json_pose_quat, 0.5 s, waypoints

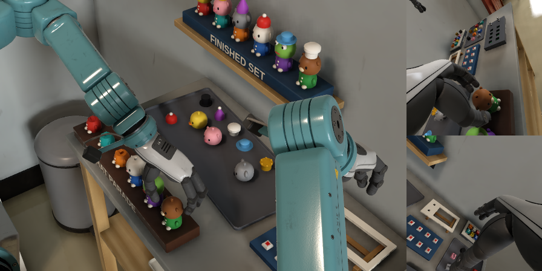R 570 -274 250, 0 0 -100, 100 0 0, 96, tips 15 -12 123, 21 106 124, 4 106 125. L 453 -14 86, -1 -1 -100, -59 80 -1, 51, tips 15 -13 124, 24 -79 125, 6 -79 125. Base. Camera 120 -591 832, 43 61 -66, 82 -57 0
{"right": {"position": [0.570, -0.274, 0.250], "rotation": [0.000, -0.707, -0.707, 0.000], "gripper": 0.096, "thumb": [0.015, -0.012, 0.123], "index": [0.021, 0.106, 0.124], "middle": [0.004, 0.106, 0.125]}, "left": {"position": [0.453, -0.014, 0.086], "rotation": [0.005, 0.313, -0.950, 0.005], "gripper": 0.051, "thumb": [0.015, -0.013, 0.124], "index": [0.024, -0.079, 0.125], "middle": [0.006, -0.079, 0.125]}, "base": [0.000, 0.000, 0.000]}

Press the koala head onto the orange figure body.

{"left": {"position": [0.542, 0.009, 0.099], "rotation": [0.000, 0.283, -0.959, 0.000], "gripper": 0.052, "thumb": [0.015, -0.013, 0.125], "index": [0.024, -0.080, 0.125]}}
